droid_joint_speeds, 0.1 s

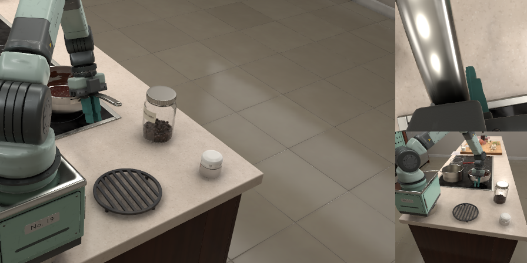R joints -50 57 -6 92 -14 51 147, 357 252 79, -4 -42 -90, -100 2 3, 14. Camera -396 -899 1003, 59 58 -56, 75 -65 13

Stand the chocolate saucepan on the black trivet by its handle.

[0.00, 0.00, 0.00, 0.00, 0.00, 0.00, 0.00, 1.00]
